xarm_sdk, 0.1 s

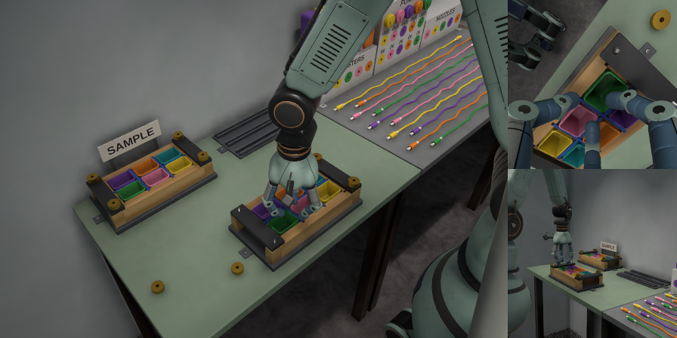R 302 134 881, 1 0 -100, 99 16 1, 33, tips 0 -25 147, 21 13 146, -21 12 147. Base. Camera -93 534 1496, 59 -46 -67, -65 -76 -5
arm.set_servo_cartesian([302.5, 134.3, 880.9, 179.6, 0.0, 99.3])
arm.set_gripper_position(199)
arm.move_thumb(0.0, -24.6, 146.9)
arm.move_index(21.4, 12.6, 146.1)
arm.move_middle(-21.1, 12.2, 146.5)
base.move(0.0, 0.0, 0.0)

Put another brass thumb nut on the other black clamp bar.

arm.set_servo_cartesian([304.8, 154.3, 877.9, 179.6, 0.0, 121.3])
arm.set_gripper_position(203)
arm.move_thumb(0.0, -25.1, 146.1)
arm.move_index(21.7, 12.8, 146.2)
arm.move_middle(-21.4, 12.4, 146.6)
